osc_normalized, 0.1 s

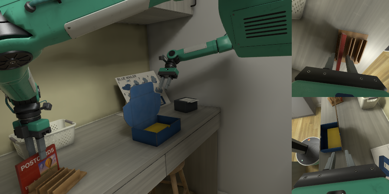R 682 -137 210, -14 62 -77, 97 24 1, 31. L 572 551 109, -1 1 -100, -86 -52 1, 36. Base. Camera -140 622 412, 78 -59 -22, -62 -78 -8

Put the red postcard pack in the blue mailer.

[0.000, 0.000, 0.000, 0.000, 0.000, 0.000, 0.44, 0.000, 0.002, -0.004, 0.000, 0.000, 0.000, 0.35, 0.000, 0.000, 0.000]
